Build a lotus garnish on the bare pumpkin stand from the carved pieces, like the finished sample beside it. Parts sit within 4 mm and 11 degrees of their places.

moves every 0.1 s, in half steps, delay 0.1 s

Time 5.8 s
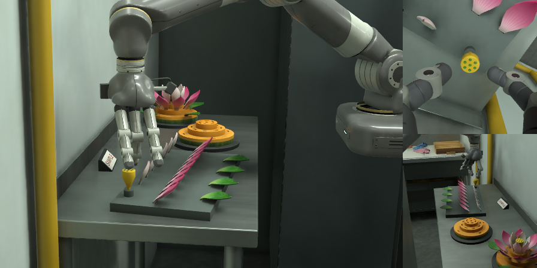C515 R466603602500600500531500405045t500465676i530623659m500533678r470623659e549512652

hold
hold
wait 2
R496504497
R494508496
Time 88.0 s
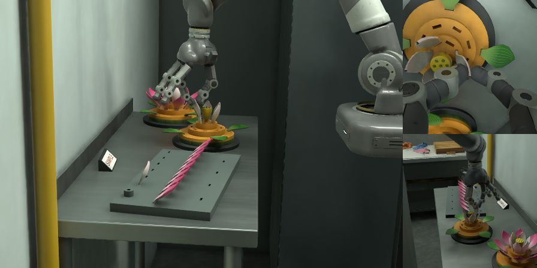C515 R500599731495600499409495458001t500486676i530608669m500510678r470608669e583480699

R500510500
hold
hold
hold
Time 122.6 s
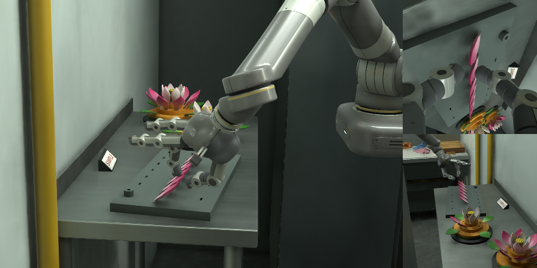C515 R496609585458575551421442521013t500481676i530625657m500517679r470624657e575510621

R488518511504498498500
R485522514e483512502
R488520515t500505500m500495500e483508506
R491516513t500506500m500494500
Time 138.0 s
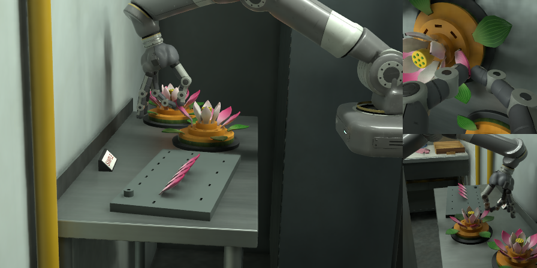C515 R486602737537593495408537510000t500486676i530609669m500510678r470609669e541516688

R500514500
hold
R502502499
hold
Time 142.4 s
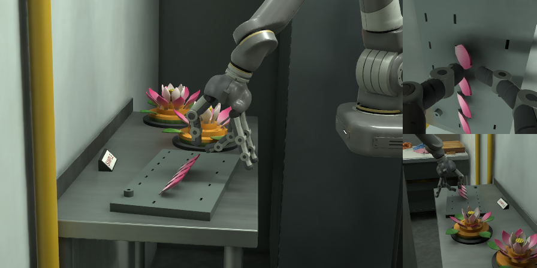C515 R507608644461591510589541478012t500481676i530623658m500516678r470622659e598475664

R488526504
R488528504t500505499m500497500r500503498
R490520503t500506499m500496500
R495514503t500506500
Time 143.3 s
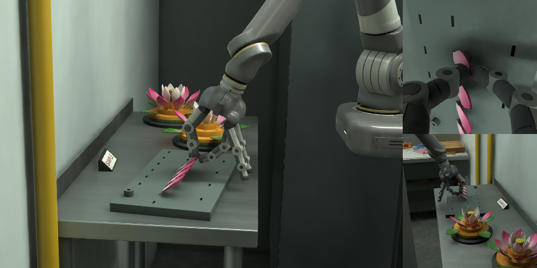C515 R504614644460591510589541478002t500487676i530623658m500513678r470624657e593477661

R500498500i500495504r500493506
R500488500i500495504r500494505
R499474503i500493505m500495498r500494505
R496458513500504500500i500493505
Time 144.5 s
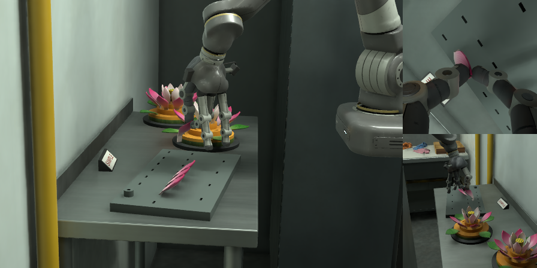C515 R498598673482592534542539418001t500487675i530609669m500512678r470615665e589479662

R479488587500586500500
R479490591500588500500
R479490591499588498500
R480492589498584501500
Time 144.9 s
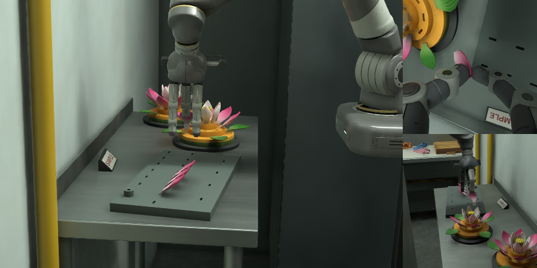C515 R494595693508592538481538410001t500487675i530609669m500512678r470615665e574486661

R482496588498580501500
R485500586500570500500e430548522
R486506579500554500500e443542524
R495516561500532500500e463528523
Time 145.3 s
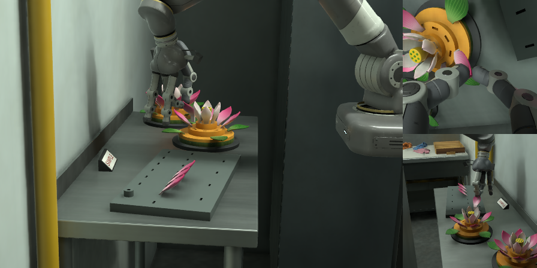C515 R491595711527593527434538435001t500487675i530609669m500512678r470615665e559496666

R505524545500514500500
R507524523
R506520508
R504510503
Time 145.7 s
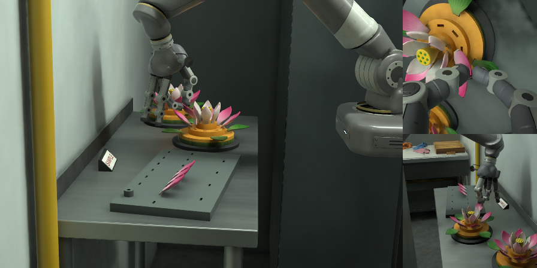C515 R491599719530593523428537442001t500487675i530609669m500512678r470615665e556499668

hold
hold
R500500500
hold
R501504502497500504500
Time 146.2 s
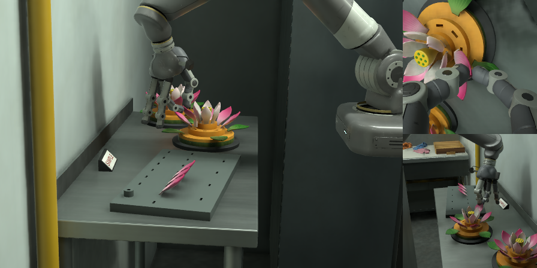C515 R491600720529593523428538442001t500487675i530609669m500512678r470615665e556499668

R502508504496500504500
R502508504
R501508502
R500512500
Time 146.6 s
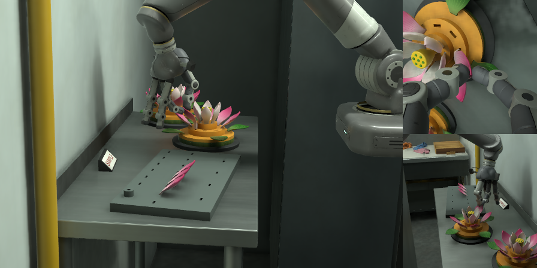C515 R492602720528594522427535441001t500488675i530609669m500512678r470615665e556498669

R500514500
R500510500
hold
hold
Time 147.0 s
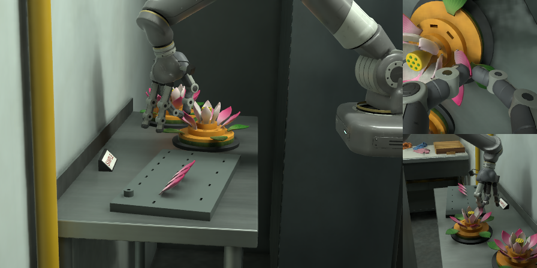C515 R492604720528594522427535441001t500488675i530609669m500512678r470615665e555499669

R500506500
R500514500t500502500m500497499
Rt500501500m500499500
R499502498t500499500m500501500
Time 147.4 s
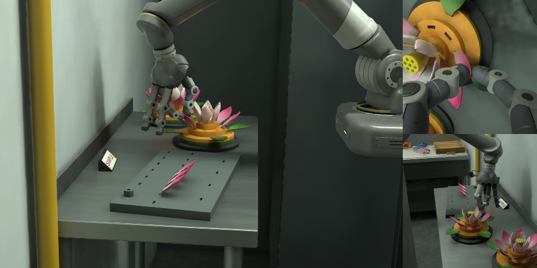C515 R492606720528594522427535441002t500487676i530609669m500512678r470615665e555500669

R499500498t500498500m500502500
R496498497t500496500m500503500
R494488496m500503500
R494474492t500496500i500504497r500503498
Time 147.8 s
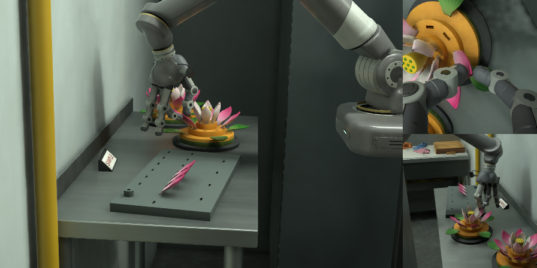C515 R491604719527594522427535441008t500484676i530609669m500515678r470615665e555500669

R495464473500496500500i500510493r500506495
R499464449500488500500t500498500i500511492m500501500r500506495
R508474422500464500500i500510493
R517484402501440497500t500499500i500507495r500505496
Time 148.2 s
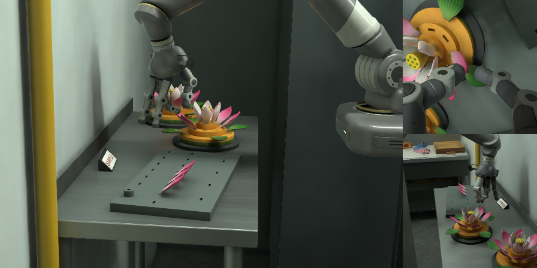C515 R491598709524594525436535432011t500482676i530620661m500516678r470619662e561494665

R523490394504424498500i500504497r500505496e573456458
R523496394504416498500r500505496e579456467
R525500395502414499500i500501499r500503497e578458481
R524502396503416501500e573462494
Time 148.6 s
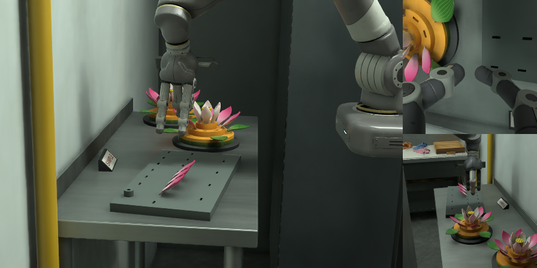C515 R496597683502593537496537407012t500481676i530624658m500517678r470623658e578485659

R525502398503416501500e569466503
R525504398503416501500
R525506398503414501500
R523508399501414502500
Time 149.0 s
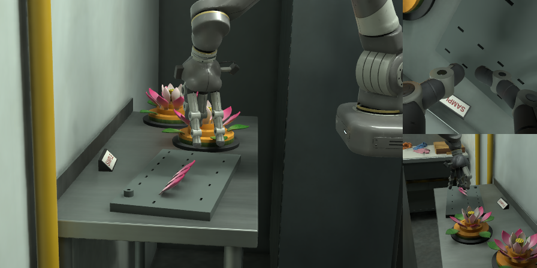C515 R500598663480592534547539421012t500481676i530625657m500517678r470624657e592478660

R522510401501416502500
R522512406501420502500
R519514410498430501500
R515516419498444501500
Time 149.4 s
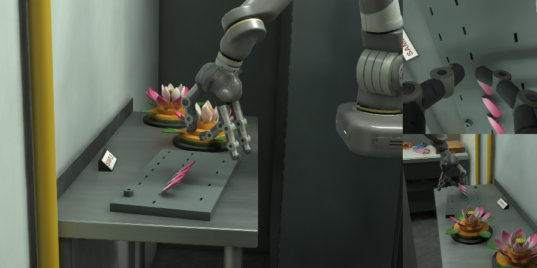C515 R504601641463591517583541463012t500481676i530625657m500517678r470624657e599475663

R508520436498464501500
R503526453498482501500
R497526477
R493520495
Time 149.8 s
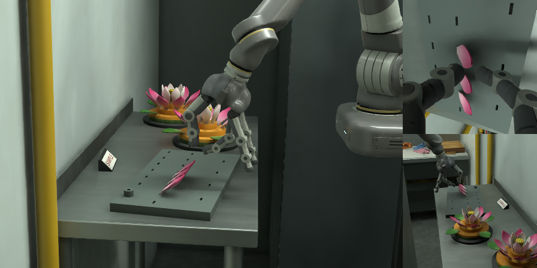C515 R505606630460591510588541478012t500481676i530625657m500517678r470624657e597477659

R496510502
R498502501
hold
hold
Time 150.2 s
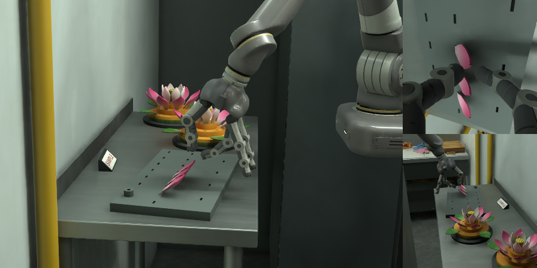C515 R505607630460591510588541478012t500481676i530625657m500517678r470624657e596477659

R495510503
R490522503
R488528504
R488526504t500504500m500496500
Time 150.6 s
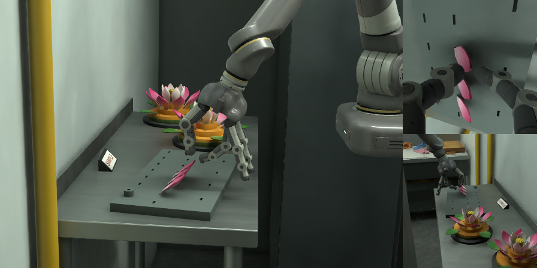C515 R503611630460591510588541478012t500481676i530625657m500517678r470624657e593479656

R490520503t500505500m500495500
R494512501t500505500m500495500e493506486
R498506501t500505500m500495500e498504492
Rt500505500m500495500e499502498
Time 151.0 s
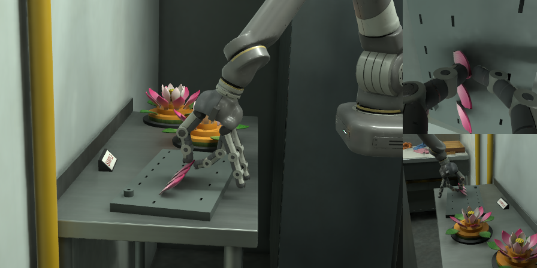C515 R502614631460591510588541478002t500486676i530625657m500512679r470624657e591480654

Rt500501499m500498499
R498500501t500502498i500497503m500494497r500495504
Ri500494505r500493506
R500498500t500504499i500493506m500494498r500492506
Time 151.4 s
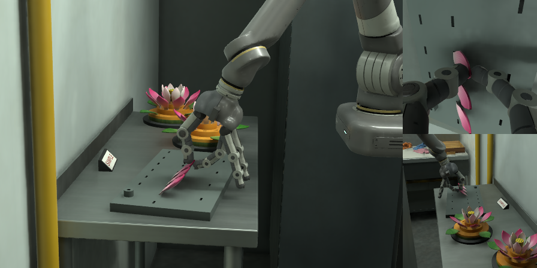C515 R501614631460591510588541478001t500486675i530621661m500511678r470619661e591480654

R500486500i500494505r500492506
R501474502i500494505r500492506
R501460515499504498500
R503450532499508498500i500499501r500495503
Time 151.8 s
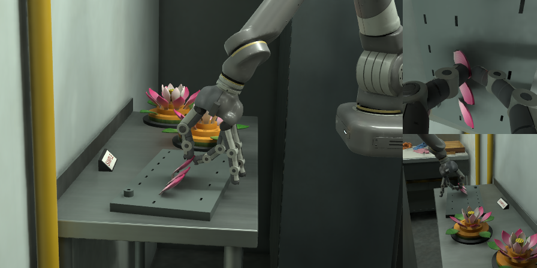C515 R501607633461591510588541476001t500487676i530615666m500511678r470611668e593478658

R505454563499526498500
R508464590502544499500
R506472605501558497500
R507474611499566498500
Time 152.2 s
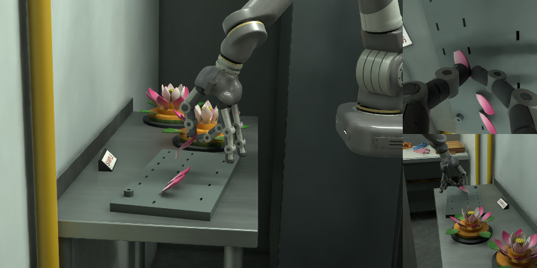C515 R503600653468592523575539446001t500487676i530615665m500511678r470608669e598475665

R508478613499570498500
R506480614501570497500
R506484614501570497500e484504499
R507488615499570498500
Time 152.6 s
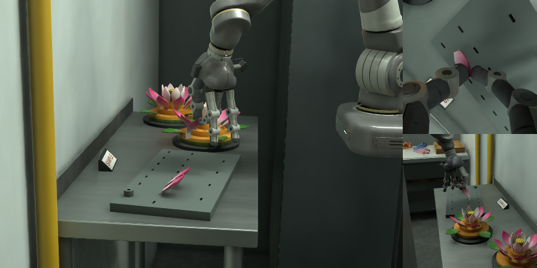C515 R505596676482592534543538418001t500487676i530615665m500511678r470608669e597475667

R506490614500568500500
R505494612502566499500
R506500600500554500500
R507504589500540500500
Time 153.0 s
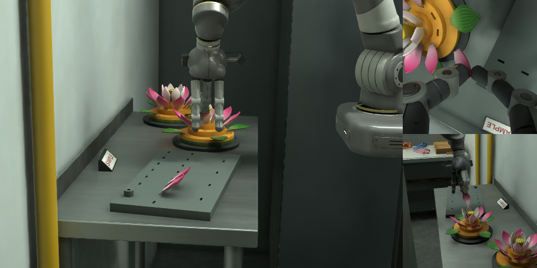C515 R507595702501593537496537407001t500487676i530615665m500511678r470608669e590477668

R504514570500522500500
R504526547502508499500
R502526526502502499500
R502520513
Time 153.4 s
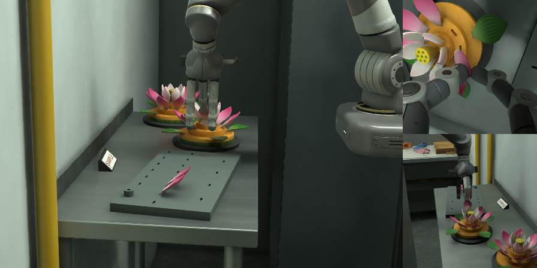C515 R508600711505593537490537408001t500487676i530615665m500511678r470608669e585479669

hold
hold
R500500500
hold
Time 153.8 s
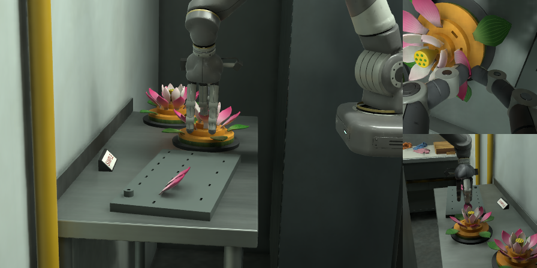C515 R508600712504593537490537408001t500487676i530615665m500511678r470608669e584479669

hold
hold
R500504500497498499500
R498508501
R498508501497498499500
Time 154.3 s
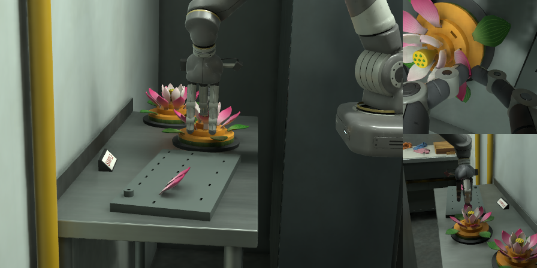C515 R508601712504593536491536407001t500487676i530615665m500511678r470608669e583480670

R500508500
R500512500
R501514502
R501510502
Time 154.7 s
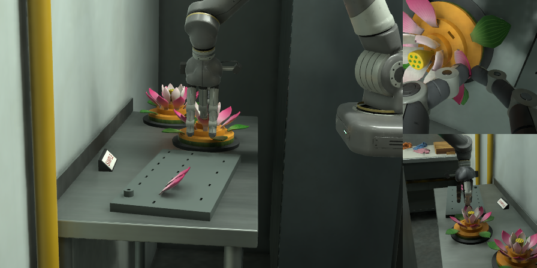C515 R508604712505593535492536407001t500487676i530615665m500511678r470608669e582480669

hold
hold
hold
R500506500
R500512500t500503499m500495498
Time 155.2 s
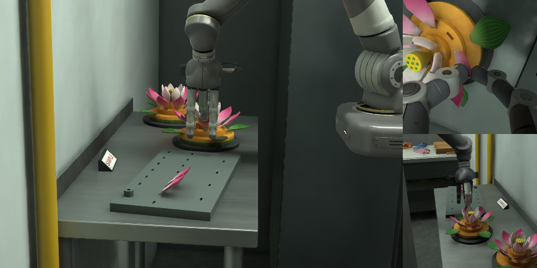C515 R508604712504593535491535407001t500487676i530615665m500511678r470608669e581481669

Rt500501500m500498500
R499502498t500499500m500501500
R501500497t500498500m500502500
R500498496t500496500m500503500
